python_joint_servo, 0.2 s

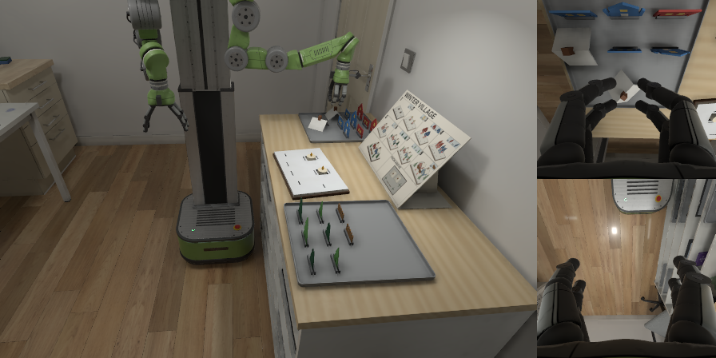R joints -14 -51 93 76 106 163 30, 367 -125 1006, 0 0 -100, 0 100 0, 126, tips 18 -74 147, 18 74 147, -18 74 147, -18 -74 147. L joints 84 -15 91 33 118 149 -148, 118 609 1003, -2 -6 -100, 100 -4 -2, 28, tips 19 22 147, 18 -22 146, -18 -22 147, -18 22 146. Torso joints 767. Base. Camera 1489 129 1524, -82 10 -57, 11 99 3
right.servo_j([-0.245, -0.890, 1.624, 1.323, 1.855, 2.852, 0.529])
right.gripper.move(0.126)
right.move_thumb(0.018, -0.074, 0.147)
right.move_index(0.018, 0.074, 0.147)
right.move_middle(-0.018, 0.074, 0.147)
right.move_ring(-0.018, -0.074, 0.147)
left.servo_j([1.470, -0.264, 1.594, 0.585, 2.059, 2.600, -2.579])
left.gripper.move(0.028)
left.move_thumb(0.019, 0.022, 0.147)
left.move_index(0.018, -0.022, 0.146)
left.move_middle(-0.018, -0.022, 0.147)
left.move_ring(-0.018, 0.022, 0.146)
torso.move(0.767)
base.move(0.000, 0.000, 0.000)

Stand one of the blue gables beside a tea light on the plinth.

right.servo_j([-0.246, -0.889, 1.625, 1.322, 1.854, 2.852, 0.530])
left.servo_j([1.458, -0.237, 1.554, 0.603, 2.048, 2.617, -2.480])
left.move_thumb(0.019, 0.023, 0.147)
left.move_middle(-0.018, -0.023, 0.147)
